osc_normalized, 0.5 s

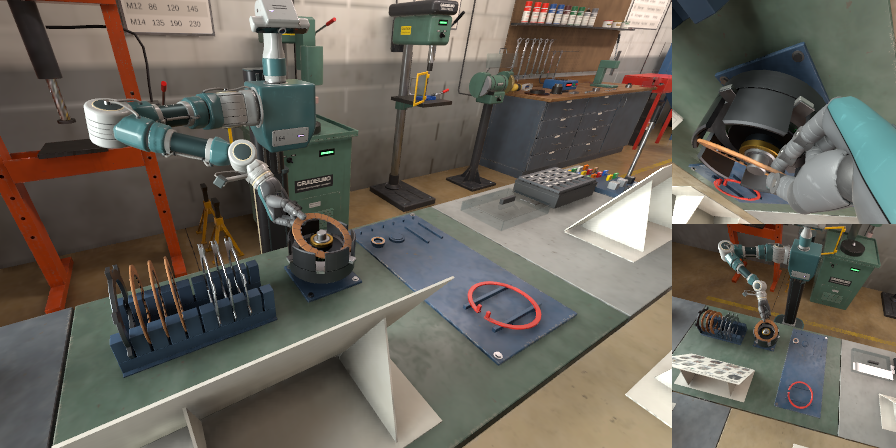R 518 -138 140, 89 45 -7, -9 4 -99, 0, tips 15 40 124, 17 54 125, 7 45 63, -11 43 56, -22 42 51. Base. Camera 1167 -427 524, -75 45 -49, 50 86 2

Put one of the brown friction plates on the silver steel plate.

[-0.044, -0.022, -0.186, -0.200, 0.350, 0.000, 1.00, 0.000, 0.000, 0.000, 0.000, 0.000, 0.000, 0.000, 0.000, 0.000, 0.000, 0.000, 0.000, 0.000, 0.000, 0.000, 0.000, 0.000, 0.000]
